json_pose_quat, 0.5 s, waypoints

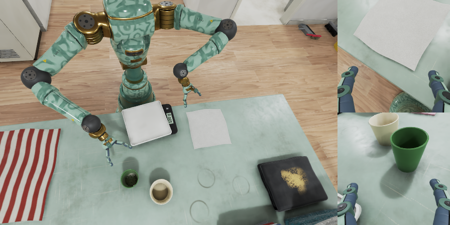R 510 -210 79, 75 34 -57, 38 -92 -6, 83, tips 0 -50 96, 0 49 97. L 380 190 86, 52 31 -80, 27 -94 -18, 83, tips 0 48 96, 0 -48 97. Camera 683 -156 782, -36 26 -89, 39 91 11
{"right": {"position": [0.510, -0.210, 0.079], "rotation": [0.116, -0.871, -0.160, -0.450], "gripper": 0.083, "thumb": [0.000, -0.050, 0.096], "index": [0.000, 0.049, 0.097]}, "left": {"position": [0.380, 0.190, 0.086], "rotation": [0.130, -0.943, -0.106, -0.288], "gripper": 0.083, "thumb": [0.000, 0.048, 0.096], "index": [0.000, -0.048, 0.097]}}

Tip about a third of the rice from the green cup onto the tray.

{"right": {"position": [0.532, -0.227, 0.084], "rotation": [0.154, -0.829, -0.219, -0.491], "index": [0.000, 0.049, 0.096]}, "left": {"position": [0.381, 0.240, 0.099], "rotation": [0.123, -0.954, -0.144, -0.233], "thumb": [0.000, 0.049, 0.096], "index": [0.000, -0.049, 0.097]}}
